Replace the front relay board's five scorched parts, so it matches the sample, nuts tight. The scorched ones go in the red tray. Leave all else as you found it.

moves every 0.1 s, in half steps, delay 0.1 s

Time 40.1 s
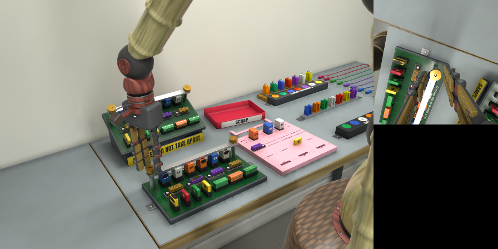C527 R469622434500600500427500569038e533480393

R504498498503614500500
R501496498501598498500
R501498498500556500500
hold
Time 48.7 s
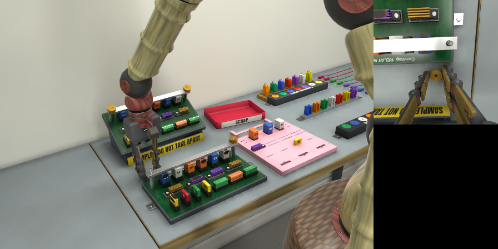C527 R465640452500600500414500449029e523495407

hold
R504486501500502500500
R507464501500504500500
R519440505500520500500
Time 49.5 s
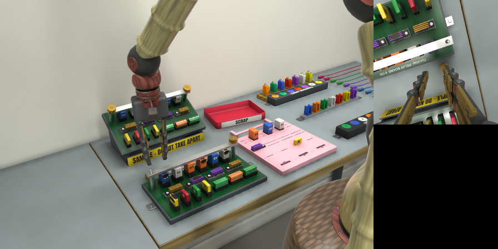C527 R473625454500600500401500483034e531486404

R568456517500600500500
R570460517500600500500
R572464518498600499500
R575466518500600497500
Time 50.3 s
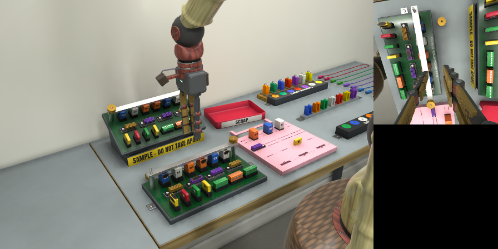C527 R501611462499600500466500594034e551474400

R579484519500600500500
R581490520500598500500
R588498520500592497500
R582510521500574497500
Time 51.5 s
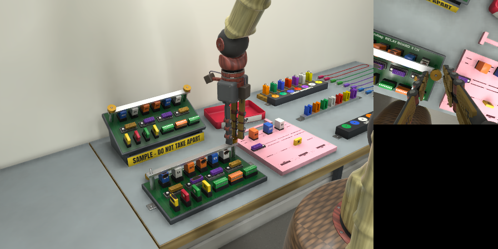C527 R528623469500600500560500580034e561475406

hold
hold
R501498498500500500480
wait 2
R503496500
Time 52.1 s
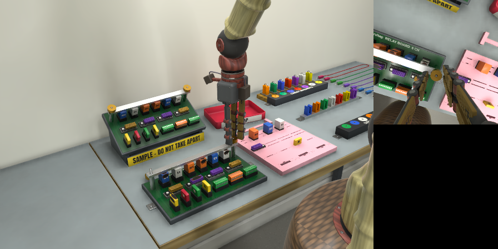C527 R528623469500600500560500580034e561476407

hold
hold
hold
hold
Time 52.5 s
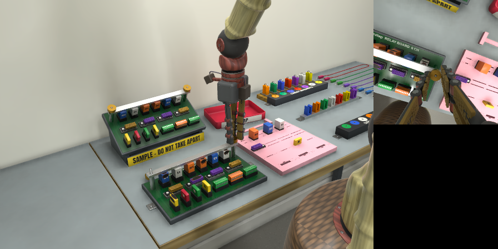C527 R528623469500600500560500580025e561476407

hold
hold
R501496498500494500500
R501496498499456502500
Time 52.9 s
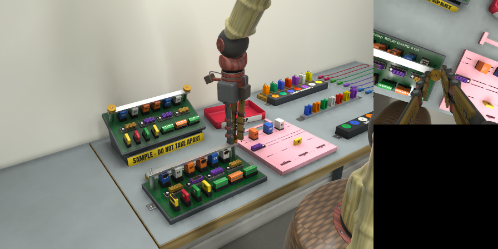C527 R528623469500600500560500580024e561476407

R501496498499414502500
R501496498499388502500
R501496498499384502500
R501496498499384502500
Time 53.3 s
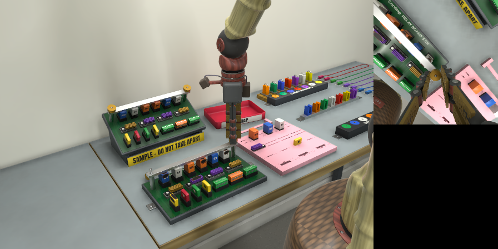C527 R528623469500600500506500600024e561476407

R501496498499384502500
R501496498497384500500
R501496498497386500500
R503496500497386500500
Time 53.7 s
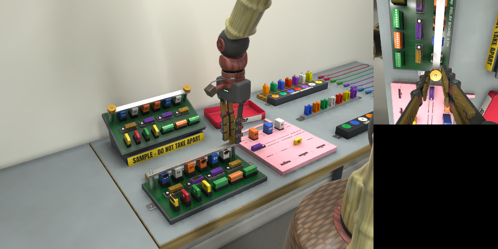C527 R528623469500600501433500574024e561476406

R503496500497384500500
R503496500497384500500
R503496500500384500500
R501496498500384500500
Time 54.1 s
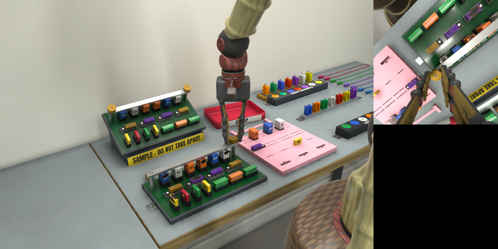C527 R528623469500600500400500504024e561476407

R503496500500384500500
R503496500499384502500
R503496500499384502500
R503496500499384502500
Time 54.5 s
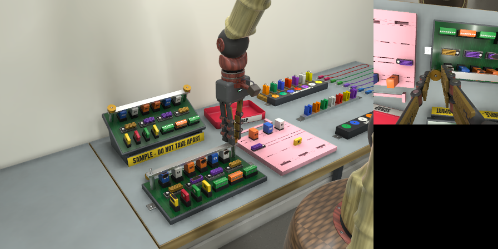C527 R528623469500600500428500431024e561476407

R503496500500384500500
R503496500500384500500
R503496500497386500500
R503496500497386500500
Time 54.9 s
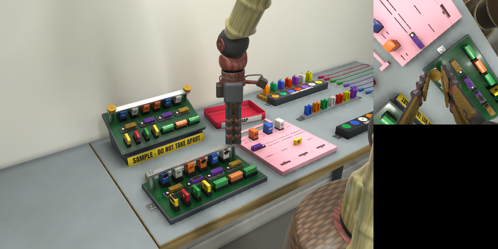C527 R528623469500600501500501400024e561476406

R503496500499384502500
R503496500500384500500
R503496500500384500500
R503496500500384500500
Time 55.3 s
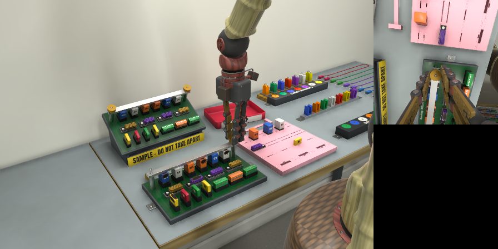C527 R528623469500600500571500430024e561476407

R502496501500384500500
R502496501500384500500
R502496501499392502500
R502496501499428502500
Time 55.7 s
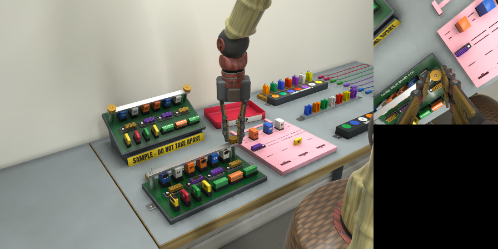C527 R528623469500600501600500502024e561475407

R502496501500470500500
hold
hold
R502496501500500500514
hold
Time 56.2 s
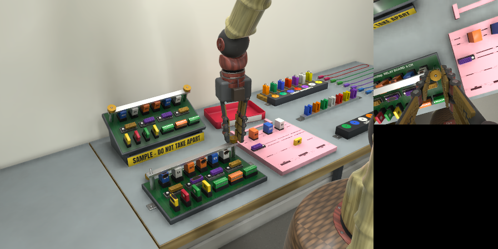C527 R528623469500600500597500524024e561476407

hold
hold
R502496497
hold
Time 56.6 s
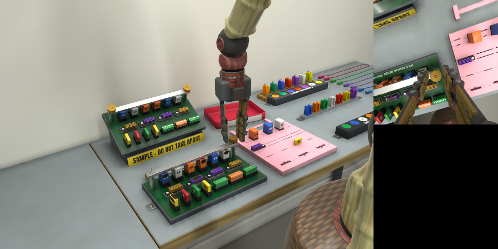C527 R528622470500600500597500524037e561476407

R502496497500508500500
R501498498500548500500
R503498500500590500500
R503498500503614500500
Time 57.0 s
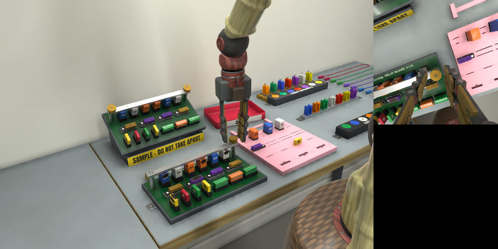C527 R528622469500600500599500513038e561475407

R503498500501620498500
R501498498501620498500
R501498498500620500500
R501496498502620501500
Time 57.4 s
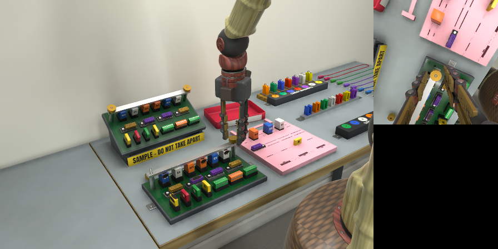C527 R528622469500600500578500437038e561476407

R503496500500620500500
R503496500501620498500
R501498498501620498500
R501498498501620498500
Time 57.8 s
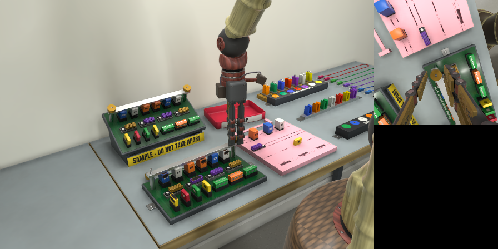C527 R529622470500600500506500400038e561476407

R502498497500620500500
R503498500500620500500
R503496500502620501500
R503496500501620498500
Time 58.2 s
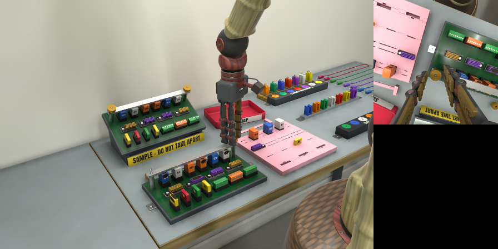C527 R528623469500600500438500421038e561476407

R502496497500620500500
R501498498500620500500
R501498498502620501500
R503498500501620498500
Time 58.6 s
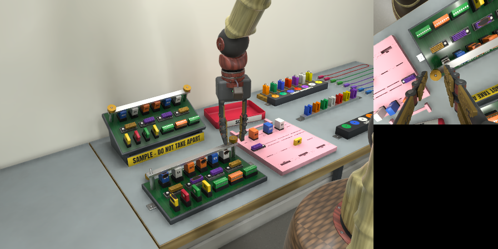C527 R528622469500600500400500503038e561476407

R501498498501620498500
R501496498500620500500
R501496498502620501500
R503496500500622500500
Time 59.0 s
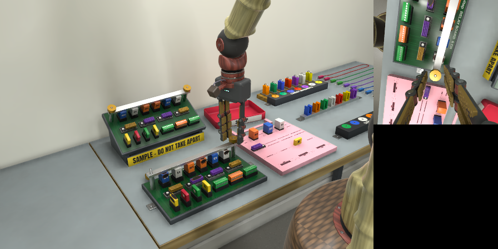C527 R528623469500600500427500569038e561476407

R503498500500620500500
R503498500501620498500
R501498498501620498500
R501498498501620498500
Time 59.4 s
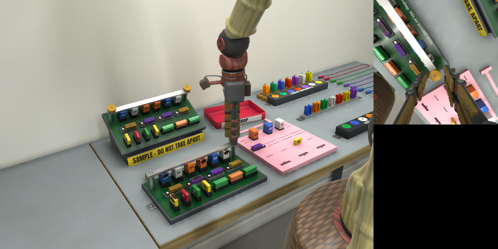C527 R529623470500600500512500599038e561476407

R501498498502612501500
R502496497502574501500
R502496497500532500500
hold
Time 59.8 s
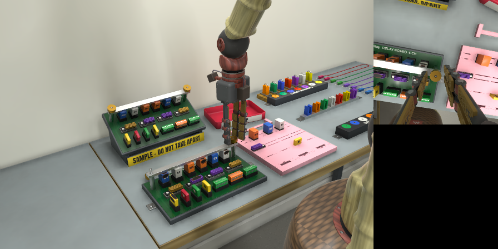C527 R528623469500600500575500566038e561476407

hold
hold
R503496500500500500476
hold
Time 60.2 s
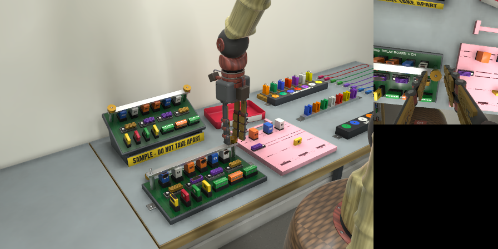C527 R528623469500600500577500564038e561476407

hold
hold
hold
hold
hold
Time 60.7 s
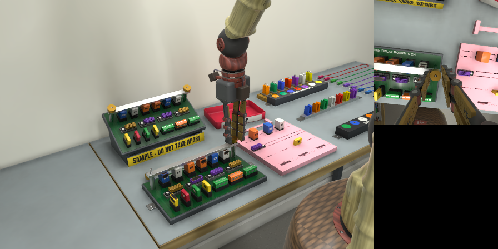C527 R528623469500600500577500564025e561476407

hold
hold
hold
R503498500502474501500
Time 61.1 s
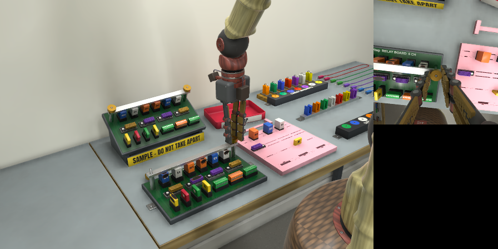C527 R528623469500600500577500564024e561476407

R503498500502430501500
R503498500500394500500
R502498501500382500500
R502496501499380502500
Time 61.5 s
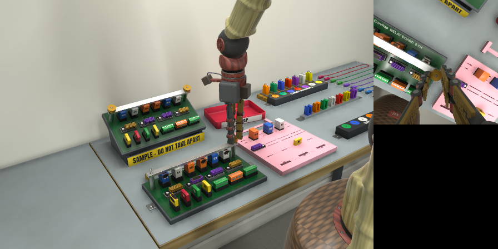C527 R528623469500600500536500593024e561476407

R502496501499380502500
R502496501499380502500
R502496501499380502500
R502496501499380502500
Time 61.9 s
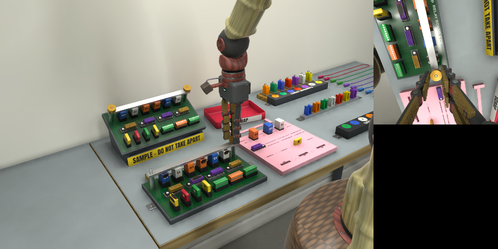C527 R529623469500600500456500590024e561476407

R502496501499380502500
R502496501499380502500
R502496501500380500500
R500496500500380500500
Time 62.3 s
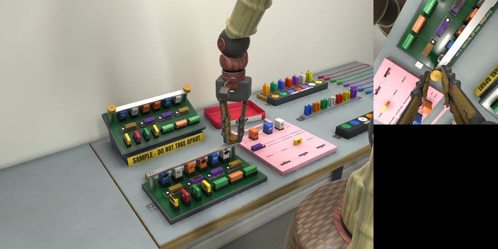C527 R529623469500600500404500528024e561476407

R500496500500380500500
R500496500500380500500
R500496500499380502500
R500496500499380502500
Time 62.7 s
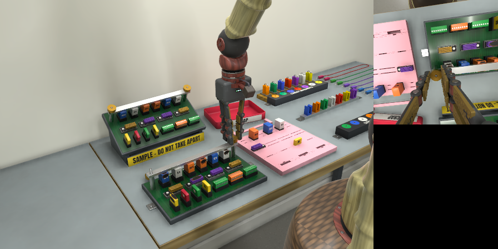C527 R529623469500600500415500448024e561476407

R501496498499380502500
R501496498499378502500
R501496498499378502500
R501496498499380502500
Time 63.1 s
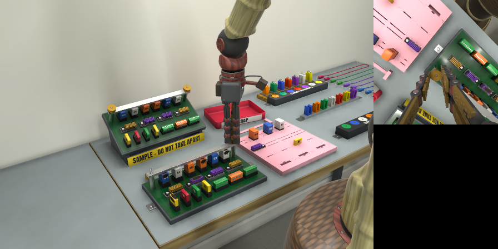C527 R528623469500600500482500402024e561476407

R501496498499380502500
R501496498497380500500
R501496498497380500500
R503496500498380499500
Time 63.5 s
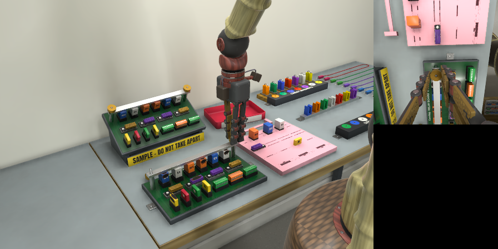C527 R528622469500600500552500414024e561475407

R503496500500380500500
R503496500500380500500
R503496500499380502500
R503496500499404502500
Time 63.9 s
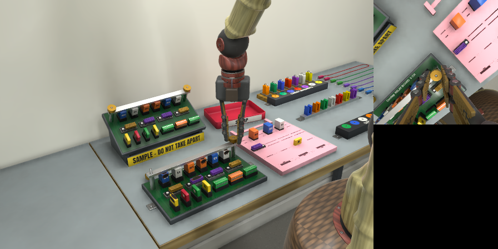C527 R528622469500600500600500490024e561475407

R503496500500448500500
hold
hold
R503496500500500500514
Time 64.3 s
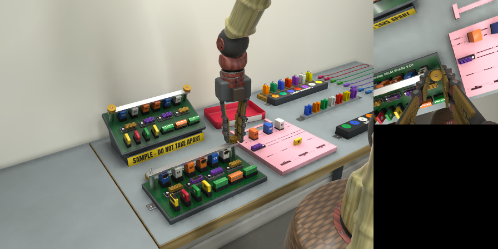C527 R528622469500600500597500524024e561475407

hold
hold
hold
hold
hold
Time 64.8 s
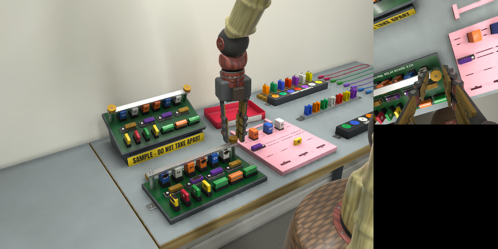C527 R528622469500600500597500524035e561475407

R503498500500508500500
R503498500500546500500
R501498498500590500500
R501496498501614498500
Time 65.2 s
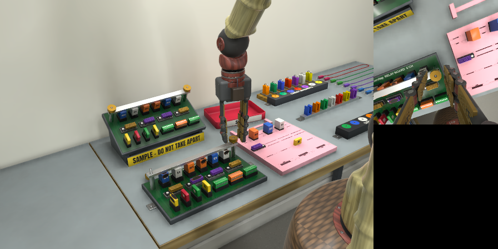C527 R528622470500600500599500513038e561476407

R501496498501620498500
R503496500501620498500
R503498500502620501500
R503498500502620501500
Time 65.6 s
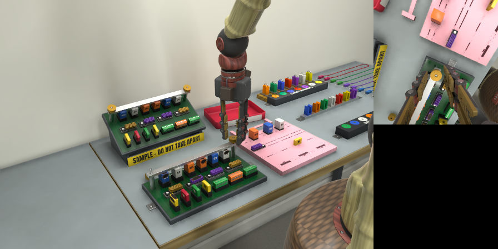C527 R528622469500600500578500437038e561475407

R502498497500620500500
R502496497500620497500
R501496498501620498500
R500496500501620498500
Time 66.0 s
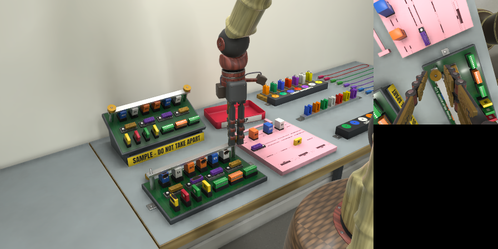C527 R529622469500600500506500400038e561475407

R503498500500620500500
R503498500500620500500
R503498500502620501500
R501496498501620498500
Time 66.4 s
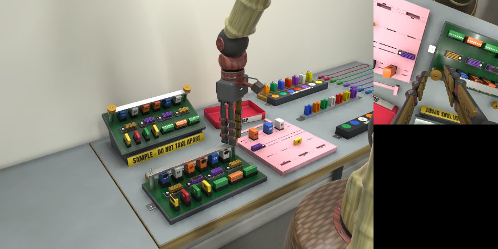C527 R528622470500600500438500422038e561476407

R502496497500620500500
R501496498500620500500
R503498500500620500500
R503498500501620498500
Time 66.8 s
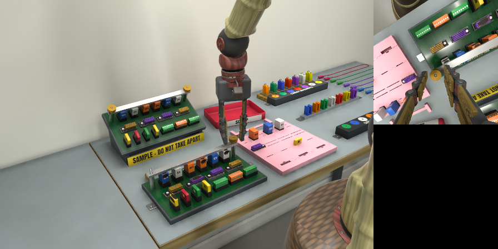C527 R528622469500600500400500503038e561476407

R501498498501620498500
R501496498501620498500
R501496498502620501500
R503496500502620501500
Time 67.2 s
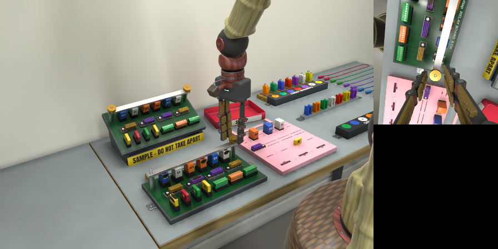C527 R528622469500600500435501576038e561476407

R504498498500620500500
R501496498501620498500
R501498498501620498500
R501496498501620498500
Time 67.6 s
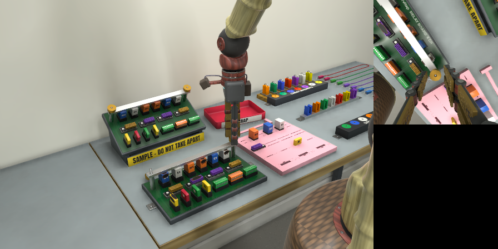C527 R529622469500600500513500599038e561476407

R503498500500612500500
R503496500502574501500
hold
R501496498500506500500
